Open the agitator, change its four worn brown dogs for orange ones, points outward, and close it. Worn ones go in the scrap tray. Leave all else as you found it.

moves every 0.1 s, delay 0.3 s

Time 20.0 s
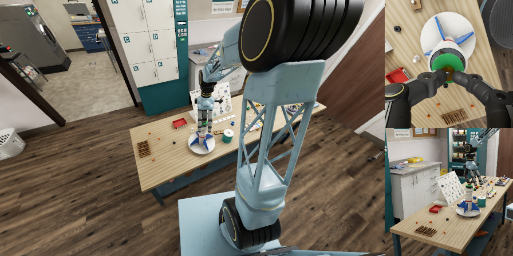C547 R519645405500600500500500400008t500485672i530611667m500516675r470612666e538510312

R500501499499516500500t500499500
R499501500500534500500t500504500m500498500
R498501501500543500500t500506499m500499500
R499500500500544500500e489501499
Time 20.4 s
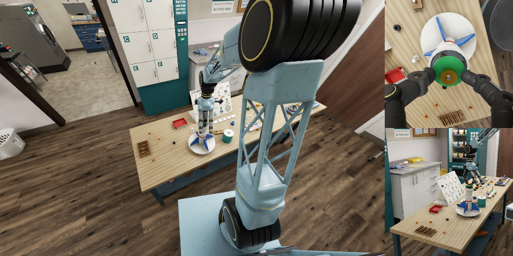C547 R519647405500600499500499400040t500465677i530624657m500529678r470624657e537511312

R500500500499544500500
R500500500499544500500
R500500501500544499500
R500500500500544499500
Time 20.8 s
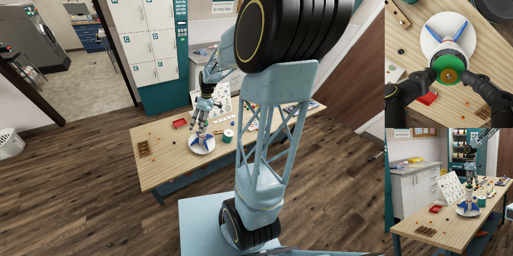C547 R518647405499600500454499411036t500469676i530624657m500528678r470624657e534511312

R499500500500544500500
R500500501500544500500
R501500501500543500500
R500500500500543500500e488501498
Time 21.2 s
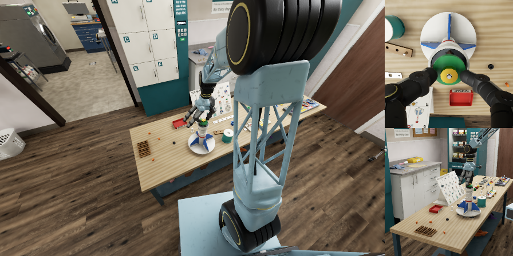C547 R518647406499600500409499458034t500470676i530625657m500528678r470624657e531511312

R500500500500544500500
R500500500500544500500
R501500501500544500500
R501500500500544500500
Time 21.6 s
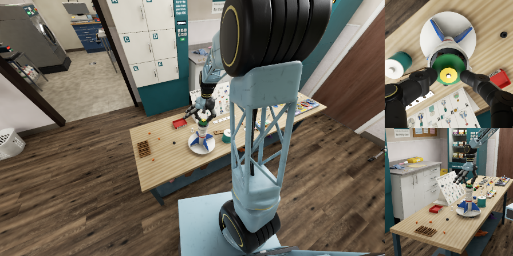C547 R518647406499600500404499529034t500470676i530625657m500528678r470625657e527512311

R500500500500544500500
R500500500500544500500
R500500500500545500500e485503498
R501500500500545500500
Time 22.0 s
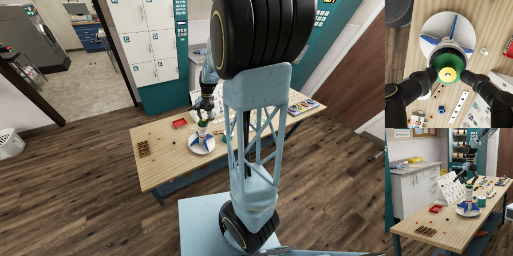C547 R519647406499600501442499581034t500470676i530625657m500528678r470625657e523512310

R500500500500545500500
R501500500500546500500
R501500500500546500500
R500500499500546500500e481505499
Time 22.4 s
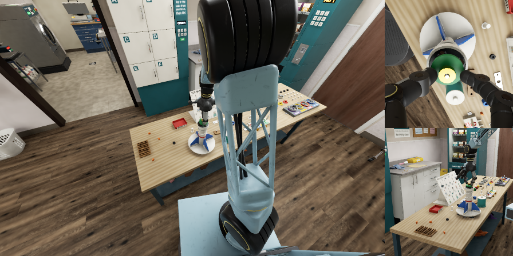C547 R519647406500600501496499600034t500470676i530625657m500528678r470625657e517513309

R500500499500547500500
R500500499499547500500
R500500500499547500500
R500500500500548500500
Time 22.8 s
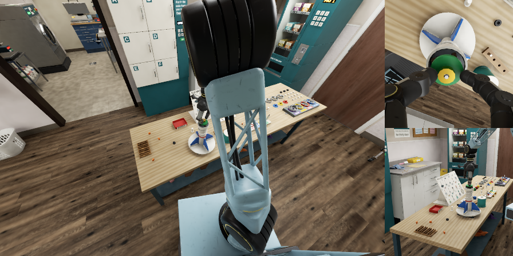C547 R519647406500600501560499580034t500470676i530625657m500528678r470625657e511514309

R500500499500548499500
R500500499500547500500e473512499
R500500500500548500500
R499500500499549500500
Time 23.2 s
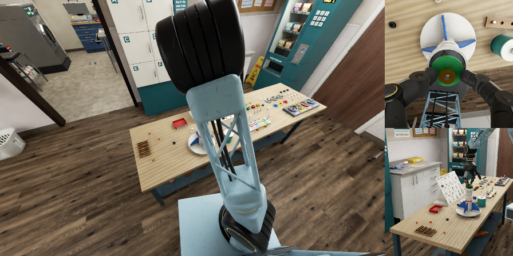C547 R519647406500600500599500513034t500470676i530625657m500528678r470625657e503517308

R500500500499550500500
R500501500500550500500
R499500500500550500500
R499500499500550500500
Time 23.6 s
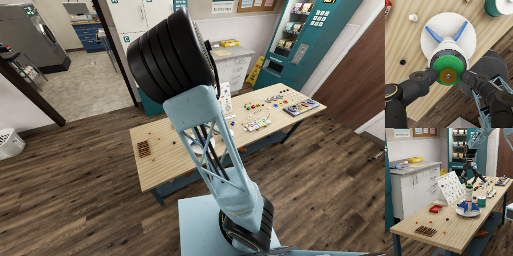C547 R519647405500600500588499452034t500470676i530625657m500528678r470625657e492522308

R499500500499549500500t500503500m500497500e467525503
R499500500499548500500t500505500m500495500
R500500501500543500500t500505500m500495500
R500500500500526500500t500505500m500495500
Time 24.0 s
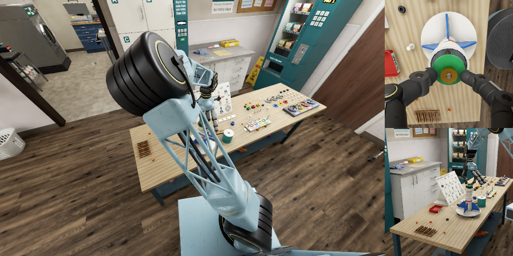C547 R519647405500600500523500403034t500470676i530625657m500528678r470625657e479530308

R501500500500509500500t500505500m500495500
Rt500501500m500495500
Rt500504499i500499501m500494498r500499501
Rt500508497i500495504m500486494r500496504
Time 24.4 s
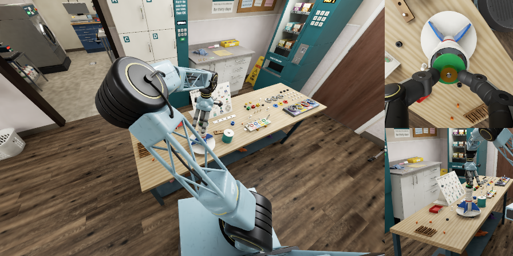C547 R519647405500600500467499406026t500474676i530625657m500524678r470625657e469539309

Rt500514495i500493506m500478491r500493506
R500500500500495500500t500514495i500493506m500478491r500492506
R501500500500478500500t500514495i500492506m500478491r500492506
R501500500500461500500i500492506r500492506
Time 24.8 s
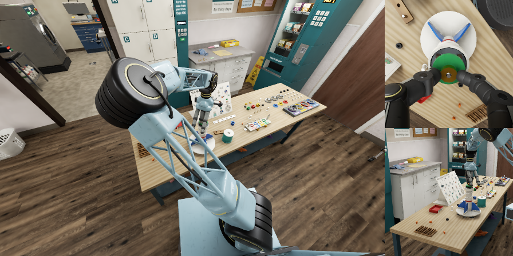C547 R519647405500600499465499406022t500476676i530622659m500521678r470623658e468539309

R502500500500453500500i500492506r500492505
R502500500500451500500i500492505r500492505
R502500500500450500500i500492505r500492505e529480498
R502500500500449500500r500492505
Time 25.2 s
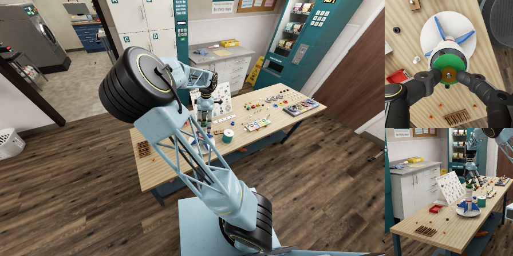C547 R519647405500600499503499400020t500477676i530613667m500521678r470613666e474534309

R502500501501450500500i500493504r500492504
R502500501501450500500r500491504
R502500501500450500500r500493504
R502500501500451500500
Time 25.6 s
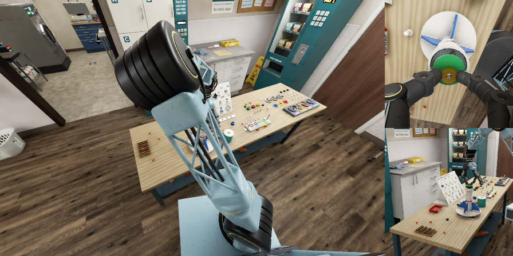C547 R519647405500600499563499422020t500477676i530605672m500521678r470604671e486525308

R502500501501452500500t500514495i500498501e523490501
R502500501501453500500
R501500502500453500500
R501500502500452500500
